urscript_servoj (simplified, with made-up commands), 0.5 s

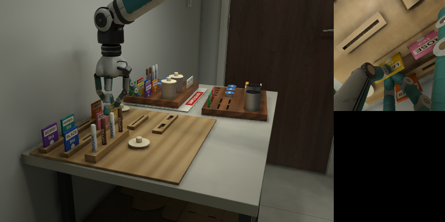R joints 10 72 44 0 64 -11, 779 -121 874, -1 0 -100, 100 2 -1, 4, tips 0 -9 147, 102 -33 138, 7 9 147, -6 8 147, -102 -33 138. Torso joints 731. Base. Camera 292 701 1174, 33 -88 -33, -93 -36 1
servoj([0.1697, 1.2569, 0.7693, 0.0044, 1.1196, -0.1952])
rq_move(249)
set_thumb([0.000, -0.009, 0.147])
set_index([0.102, -0.033, 0.138])
set_middle([0.007, 0.009, 0.147])
set_ring([-0.006, 0.008, 0.147])
set_little([-0.102, -0.033, 0.138])
set_torso([0.731])
set_base([0.000, 0.000, 0.0000])

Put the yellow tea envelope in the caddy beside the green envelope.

servoj([0.2446, 0.9746, 1.1109, 0.0037, 1.0582, -0.2739])
rq_move(255)
set_thumb([0.000, -0.001, 0.143])
set_index([0.094, -0.031, 0.143])
set_middle([0.002, 0.004, 0.144])
set_ring([-0.002, 0.003, 0.143])
set_little([-0.096, -0.031, 0.142])
set_base([0.000, 0.000, 0.0001])
